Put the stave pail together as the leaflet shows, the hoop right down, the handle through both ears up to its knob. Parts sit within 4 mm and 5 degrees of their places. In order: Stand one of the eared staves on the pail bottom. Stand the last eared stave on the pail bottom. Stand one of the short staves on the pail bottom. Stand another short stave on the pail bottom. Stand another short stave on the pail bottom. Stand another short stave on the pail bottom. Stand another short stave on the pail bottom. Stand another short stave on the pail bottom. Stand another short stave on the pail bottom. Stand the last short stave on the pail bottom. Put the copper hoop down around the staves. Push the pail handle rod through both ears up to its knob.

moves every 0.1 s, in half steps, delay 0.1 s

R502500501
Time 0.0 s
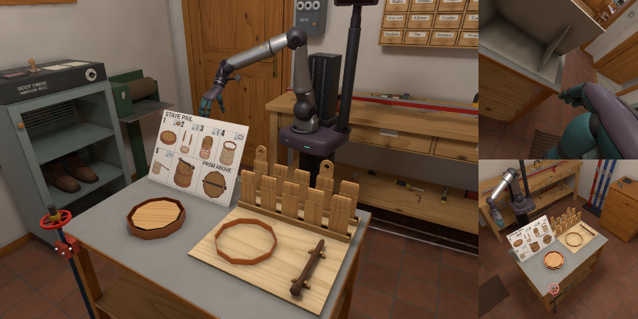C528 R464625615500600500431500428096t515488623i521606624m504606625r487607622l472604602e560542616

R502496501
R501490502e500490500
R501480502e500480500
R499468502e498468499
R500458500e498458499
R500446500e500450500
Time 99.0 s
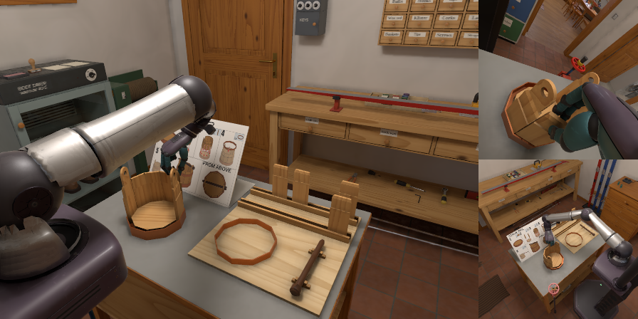C528 R442628475493600498414493449004t515537623i523556625m505555625r490543556l478542551e470548412

R501506498
R501510496
R499512496
R497514495
R495514494499500502500
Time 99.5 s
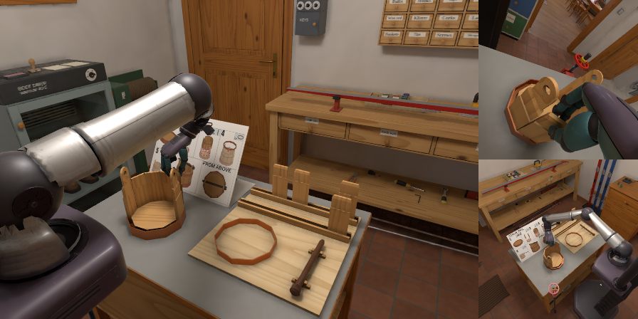C528 R442630475496600499414496449004t515537624i523556625m505555625r490543556l478542551e470547411

R495512494
R495512494
R497512495
R497514495t500517494m500491496
R499514496
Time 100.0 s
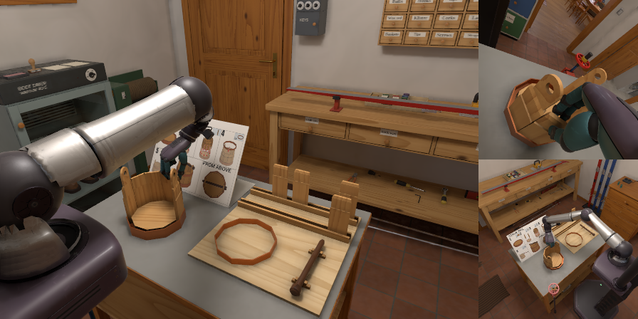C528 R441633475495600499414495449004t515537624i523556625m505555625r490543556l478542551e470549412

R499514496
R501510496
hold
Rt500515495i499494498m500492496
hold
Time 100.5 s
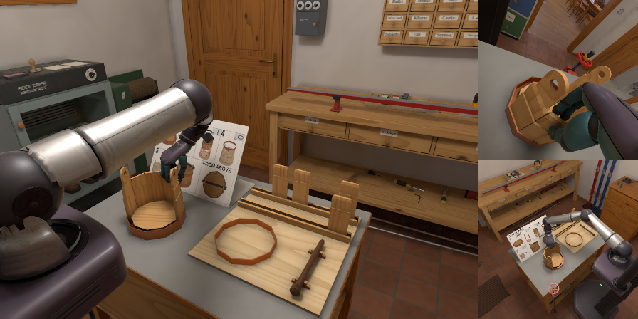C528 R441635475495600499414495449004t515537624i523556625m506555625r490543556l478542551e470550412

hold
Rt500510496i499496498m500495497
R501496498t500503499i500499499m500498499
Rt500499500i500501500m500501500
R499494498t500497500i500503500m500503500
Rt500495500i500505500m499506500r500500501
Rt500494500i500506500m500507500r500499502l500500503
R501496496t500497500r500498506l501498505
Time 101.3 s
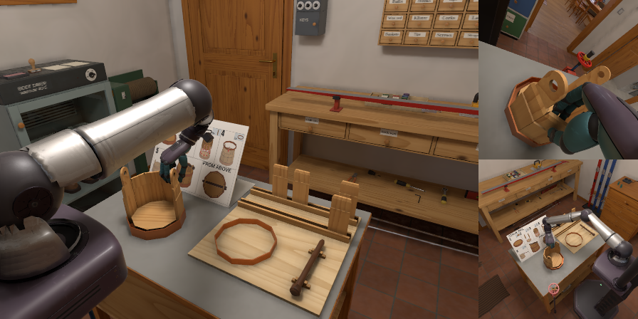C528 R441635475495600499414495449013t515532624i523560625m506560625r490543556l478542551e470550412

Rr500499504l501497506e504510499
Rr500497504
Rr500498503l500500502
Rr500499503l500500502
hold
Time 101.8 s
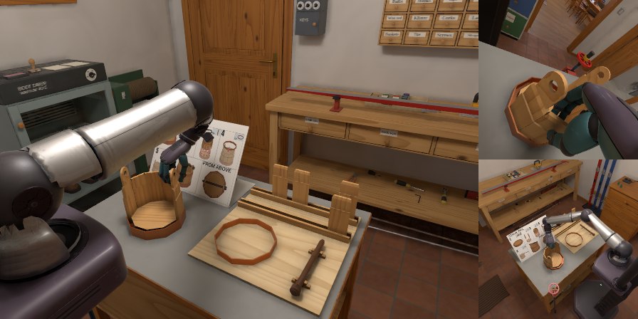C528 R441635475495600499414495448019t515530624i523564625m506564626r490539564l478540558e471551412

R501494498t500497501i500503501m500502500r500501502
R501466498
R504434499500502500500t500498500i500502500
R528408513500516500500r500500501
R560396524500534500500
R604406521500554500500
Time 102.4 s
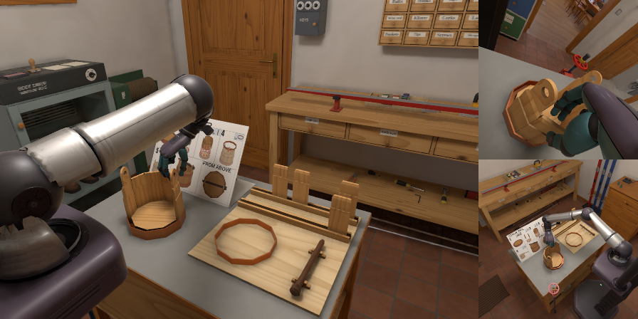C528 R442627475495600499413495450024t515527624i523566625m506566626r490540566l478539559e472546410

R639420511500568500500
R659440492501580498500
R663456478501586498500
R658470466501590498500
R652478460500592500500
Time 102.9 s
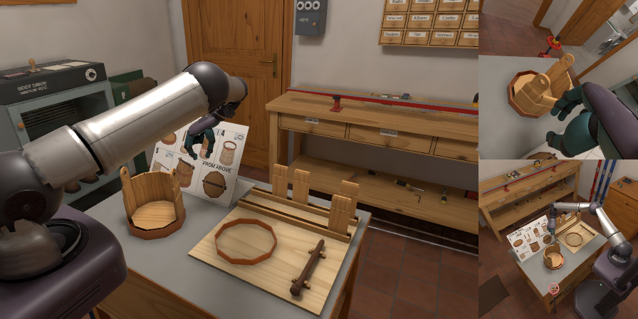C528 R467612477496600501400496493024t515527624i523566625m506566626r490540566l478539559e482539398

R645484456498592499500
R640490452498592499500
R636492451499592498500
R634496451499592498500e531466405
R631498448499592498500
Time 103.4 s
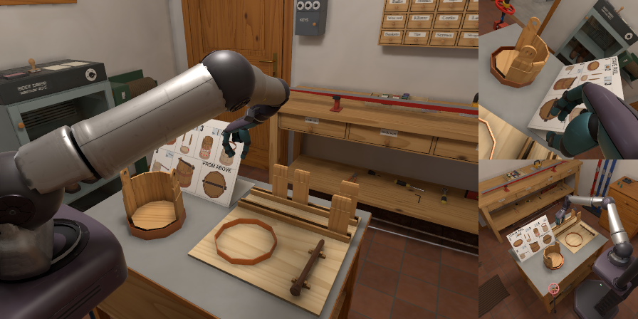C528 R496609469498600501416497554024t515527624i523566625m506566626r490540566l478539559e493531378

R631500448501592498500
R631502446501592498500
R632504444501592498500
R635506440498592499500
R640510438498592499500
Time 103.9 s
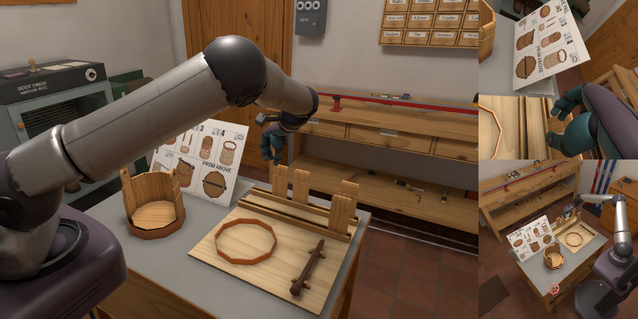C528 R523610458499600501464499593024t515527624i523566625m506566626r490540566l478539559e495524363

R646516433498592499500
R653522429498590499500
R654532427498584499500
R648542432499576498500
R619558444499560498500
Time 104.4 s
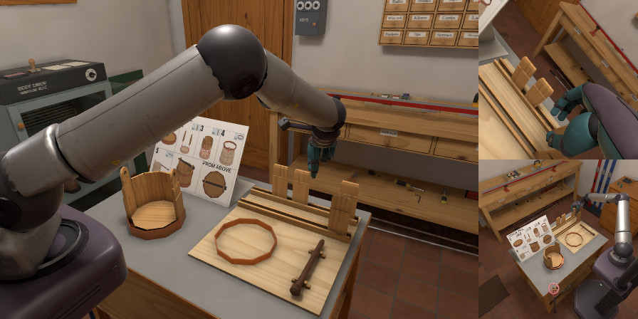C528 R552613445499600500525500597024t515527624i523566625m506566626r490540566l478539559e495521360

R585564461499542498500
R546552478501524498500
R519530491
hold
hold
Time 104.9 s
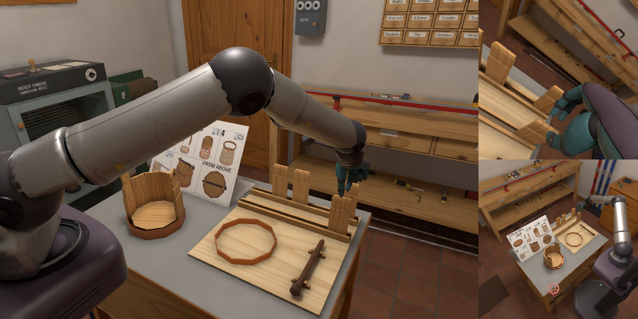C528 R569624437499600500552500585024t515527624i523566625m506566626r490540566l478539559e497529363

R498500499
hold
R498502499m500499500
R496518499t501506499i500497500m500497499r500500499l501500500
R496538499498500499500t500504500i500496500m500495500r500501500
R496548499t500504500i500495500m500495500
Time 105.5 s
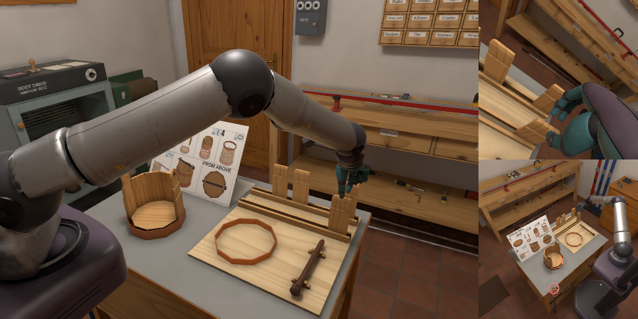C528 R569625437500600500552500585022t515528624i523566625m506565625r490540566l478539559e498529363

R496548499t500502501i500495500m500495500
R496536499t500503500i500495500m500495500
R497522497t500504500i500495500m500496500
Rt500505500
Rt500503499i500498499m500498499
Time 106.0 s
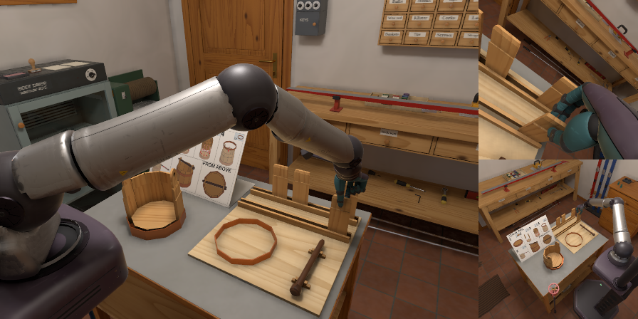C528 R569633437500600499552501585008t515534624i524558626m506557625r490541566l479539559e499535364

Rt501510496i499495498m500494497r500500498l500500498
Rt502517493i498492496m499491495r500500497
Rt502518493i498491497m499491496r500500497l501500497
Rt502518493r500500497
Ri499491497r500500497l501500498
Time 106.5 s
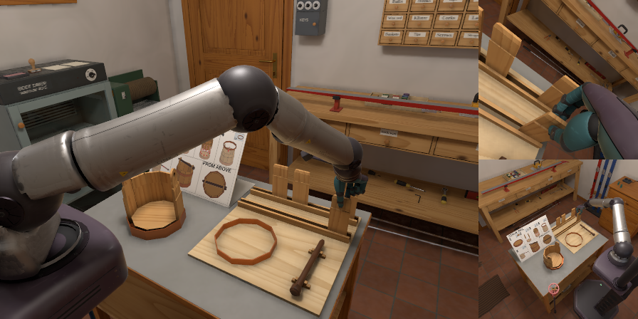C528 R569634437500600499552501585004t515537623i523556625m506556624r490541563l479539557e499535364

Rm500491496r500500497l500500498
R496498501r500500497l500500498
hold
Rr500501497l500501498
R496498501
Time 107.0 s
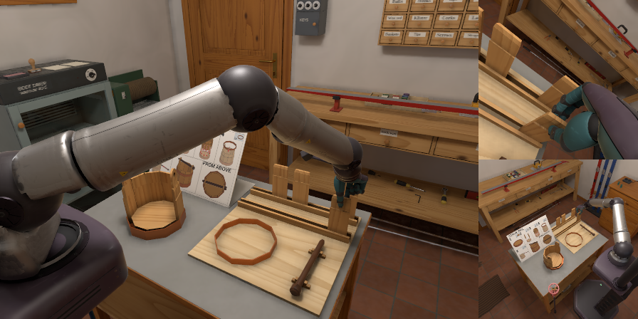C528 R569634437500600499552501585004t515537623i524556625m507555625r490540559l479539554e499535364

hold
Rr499501499l500501499
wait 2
R496472499t501517494i498492497m499492496r500501499l500501499
R490448499500502500500
R459436504
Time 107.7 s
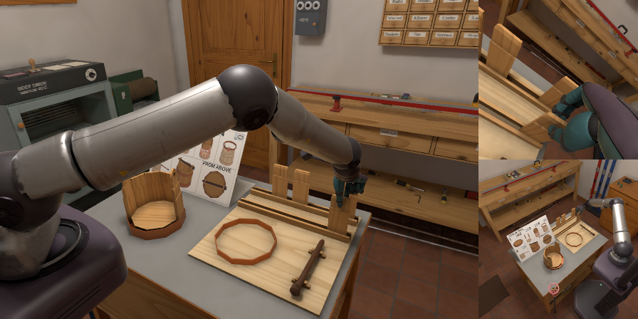C528 R568633437500600499552501585004t515537624i524556625m507555625r490542556l478542551e499534364

R422442510
R380452518500504500500
R352460520500508500500t502516494i498493497r500501500
R335468519500512500500
R328474515500514500500
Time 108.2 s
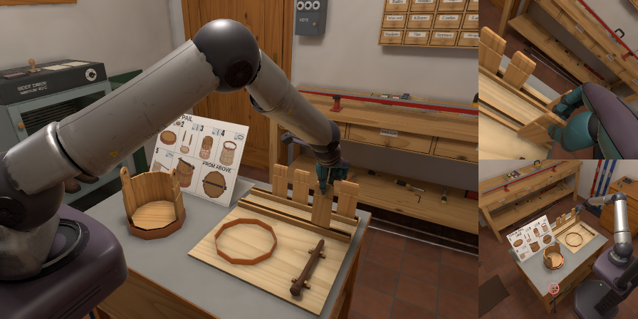C528 R553623440500600500554500584004t515537624i523556625m507555625r490543556l478542551e491517365

R327478513500514500500
R328482511500516500500t501517494i499491497
R326486508500516500500
R327488506500518500500
R326490502500518500500
